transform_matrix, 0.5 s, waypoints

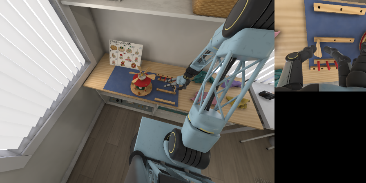R 598 -34 116, -1 9 -100, 0 100 9, 23, tips 0 -24 176, 30 124 157, 0 22 178, -30 125 157. Base. Camera 5 220 899, 49 13 -86, 26 -96 0
matrix: -1.000 -0.004 -0.008 0.598 -0.004 0.996 0.091 -0.034 0.008 0.091 -0.996 0.116; gripper: 0.023; thumb: 0.000 -0.024 0.176; index: 0.030 0.124 0.157; middle: 0.000 0.022 0.178; ring: -0.030 0.125 0.157
base: 0.000 0.000 0.000

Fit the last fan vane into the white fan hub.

matrix: -1.000 -0.005 -0.002 0.597 -0.005 0.996 0.086 -0.037 0.001 0.086 -0.996 0.056; index: 0.030 0.125 0.156; middle: 0.000 0.021 0.178
